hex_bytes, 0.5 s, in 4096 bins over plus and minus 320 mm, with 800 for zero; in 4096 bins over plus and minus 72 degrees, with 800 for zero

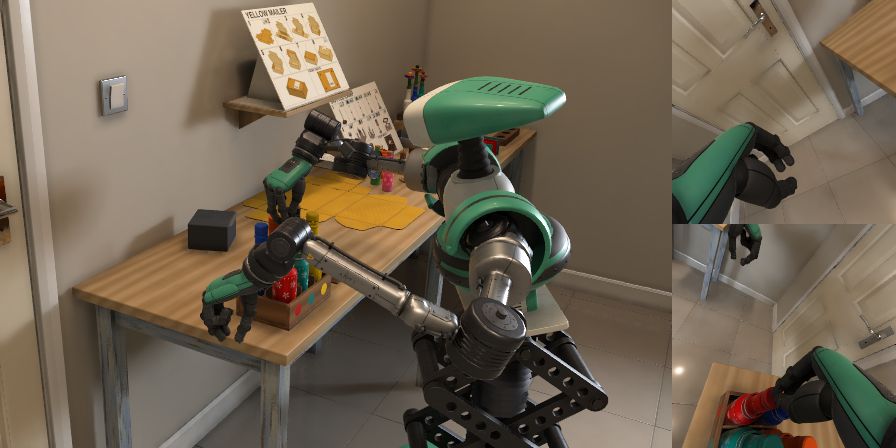R -78 584 1496, 0 100 0, -75 -1 -66, 0, tips 15 45 123, 23 50 125, 6 49 125, -10 43 56, -22 42 51. L -143 629 1090, 0 100 -1, 94 0 -34, 13, tips 15 -33 124, 24 -61 125, 6 -61 125, -10 -40 66, -21 -40 59. Base. Camera 822, 2 36 93, 100 -5 0

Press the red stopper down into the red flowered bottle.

8067FC804800800800FE67F27A881A80F83080F80282F8157FD7F980A7FF7F380F800800800800800800DE1800800800800800800800800800800800800800800800800800800
